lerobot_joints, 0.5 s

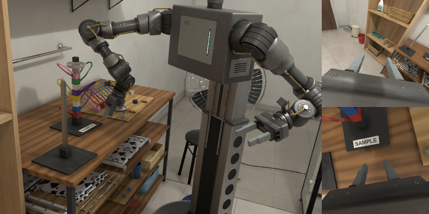R joints 81 32 -139 130 -71 -54 72, 346 -347 89, 29 -25 -92, -83 -54 -11, 45. L joints -53 15 62 143 -50 7 -129, 257 417 283, 91 -26 -33, -28 -96 0, 60. Torso joints 829. Base. Camera 1026 981 703, -57 -75 -35, -81 58 8
{"right_j1.pos": 81.0, "right_j2.pos": 31.7, "right_j3.pos": -139.4, "right_j4.pos": 130.2, "right_j5.pos": -71.1, "right_j6.pos": -54.1, "right_j7.pos": 72.1, "right_grip.pos": 41, "left_j1.pos": -53.2, "left_j2.pos": 15.2, "left_j3.pos": 61.7, "left_j4.pos": 142.6, "left_j5.pos": -50.4, "left_j6.pos": 7.2, "left_j7.pos": -128.8, "left_grip.pos": 55, "t1.pos": 829.1, "forward.pos": 0.0, "left.pos": 0.0, "turn_left.pos": 0.0}

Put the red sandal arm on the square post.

{"right_j1.pos": 67.3, "right_j2.pos": 70.8, "right_j3.pos": -123.7, "right_j4.pos": 128.4, "right_j5.pos": -44.2, "right_j6.pos": -60.9, "right_j7.pos": 10.1, "right_grip.pos": 41, "left_j1.pos": -53.1, "left_j2.pos": 15.2, "left_j3.pos": 61.5, "left_j4.pos": 142.4, "left_j5.pos": -50.4, "left_j6.pos": 7.1, "left_j7.pos": -129.0, "left_grip.pos": 55, "t1.pos": 830.5, "forward.pos": 0.0, "left.pos": 0.0, "turn_left.pos": 0.0}
